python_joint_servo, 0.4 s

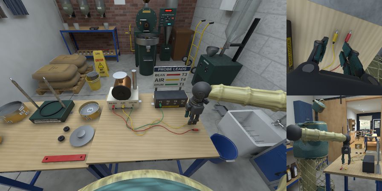R joints 114 74 60 133 89 83 -29, 524 -349 69, 0 -6 -100, -100 6 0, 45. Torso joints 617. Base. Camera 134 -9 634, 75 -7 -66, -10 -100 0
arm.servo_j([1.995, 1.292, 1.041, 2.317, 1.545, 1.454, -0.508])
arm.gripper.move(0.045)
torso.move(0.617)
base.move(0.000, 0.000, 0.000)

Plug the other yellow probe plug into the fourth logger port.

arm.servo_j([1.964, 1.282, 1.013, 2.309, 1.500, 1.420, -0.498])
arm.gripper.move(0.030)
